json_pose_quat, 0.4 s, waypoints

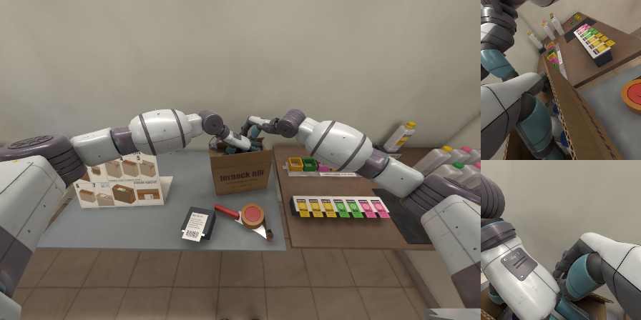R 744 -20 1049, 3 51 -86, 92 31 22, 1, tips 21 47 152, 33 67 154, 9 70 155. L 678 -1 975, 8 0 -100, -17 99 -1, 119, tips 21 44 130, 30 -159 131, 6 -160 132. Base. Head 0 46. Camera 133 0 1533, 70 0 -72, 0 -100 0
{"right": {"position": [0.744, -0.020, 1.049], "rotation": [0.135, -0.540, -0.799, -0.228], "gripper": 0.001, "thumb": [0.021, 0.047, 0.152], "index": [0.033, 0.067, 0.154], "middle": [0.009, 0.070, 0.155]}, "left": {"position": [0.678, -0.001, 0.975], "rotation": [0.042, -0.084, 0.996, -0.003], "gripper": 0.119, "thumb": [0.021, 0.044, 0.130], "index": [0.030, -0.159, 0.131], "middle": [0.006, -0.160, 0.132]}, "base": [0.000, 0.000, 0.000], "head": [0.001, 0.799]}

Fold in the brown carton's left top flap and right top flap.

{"right": {"position": [0.738, -0.019, 1.044], "rotation": [0.139, -0.541, -0.798, -0.226], "gripper": 0.000, "thumb": [0.023, 0.061, 0.147], "index": [0.032, 0.059, 0.151], "middle": [0.008, 0.058, 0.150]}, "left": {"position": [0.667, 0.034, 1.003], "rotation": [0.123, -0.085, 0.989, 0.011], "middle": [0.006, -0.156, 0.135]}, "head": [0.004, 0.800]}
